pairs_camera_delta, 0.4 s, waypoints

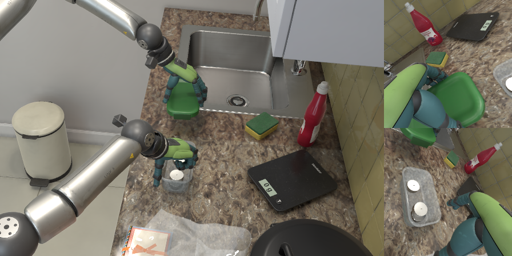R -46 111 1197, 3 76 65, 74 -45 50, 96, tips 15 -12 123, 24 103 125, 6 106 126, -10 40 66, -22 39 59. L -25 -82 1395, -5 80 60, -100 -7 2, 93, tips 15 8 124, 21 -101 126, 4 -100 126, -13 -100 123, -28 -106 101. Camera 1024, 6 -73 -69

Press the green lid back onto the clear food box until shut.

R: position x=-2 y=+15 z=-11 rotation rx=+13.0 ry=+2.3 rz=+11.6 thumb thumb_x=+0 thumb_y=-1 thumb_z=+0 index index_x=+0 index_y=+2 index_z=-1 middle middle_x=+0 middle_y=+0 middle_z=+0 ring ring_x=+0 ring_y=+0 ring_z=+0 little little_x=+0 little_y=+0 little_z=+0 | L: position x=+0 y=+7 z=-5 rotation rx=+0.3 ry=+0.0 rz=+0.0 grip=-15 thumb thumb_x=+0 thumb_y=-36 thumb_z=+2 index index_x=+0 index_y=+20 index_z=+3 middle middle_x=+0 middle_y=+10 middle_z=+1 ring ring_x=+0 ring_y=+6 ring_z=+1 little little_x=+0 little_y=+0 little_z=+0
